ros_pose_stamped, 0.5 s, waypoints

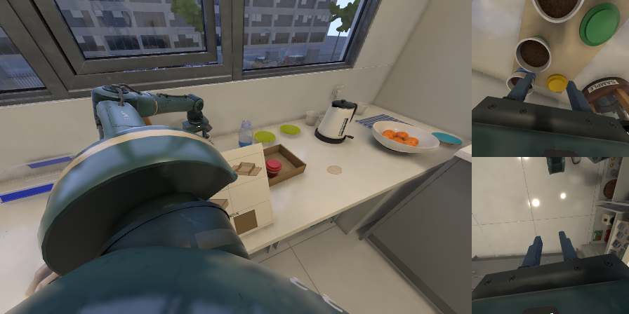R 379 -228 206, 1 0 -100, 0 100 0, 34. L 232 748 114, -2 21 -98, -99 -11 0, 68. Base. Head 60 40. Camera 71 74 562, 38 66 -64, 87 -50 0
right_pose: {position: {x: 0.3786, y: -0.2277, z: 0.2058}, orientation: {x: -0.001, y: 1.000, z: 0.000, w: 0.004}}
right_gripper: {position: 0.0339}
left_pose: {position: {x: 0.2323, y: 0.7480, z: 0.1137}, orientation: {x: -0.741, y: 0.663, z: 0.079, w: 0.073}}
left_gripper: {position: 0.0677}
base: {forward: 0.0000, left: 0.0000, turn_left: 0.000}
head: {pan: 1.051, tilt: 0.699}

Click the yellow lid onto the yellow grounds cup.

right_pose: {position: {x: 0.3786, y: -0.2277, z: 0.2057}, orientation: {x: -0.001, y: 1.000, z: -0.001, w: 0.003}}
left_pose: {position: {x: 0.1886, y: 0.8112, z: 0.1063}, orientation: {x: -0.746, y: 0.654, z: 0.094, w: 0.086}}
base: {forward: 0.0001, left: 0.0000, turn_left: 0.000}
